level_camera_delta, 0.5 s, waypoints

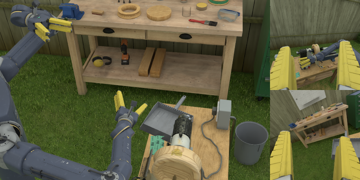R -79 1125 1247, 14 8 99, 86 49 -16, 110. L -350 758 1278, 83 7 -55, -53 -20 -82, 110. Camera 1515, -3 65 76, 100 5 0

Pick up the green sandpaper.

R530534477498513502501 L500500500500500500501
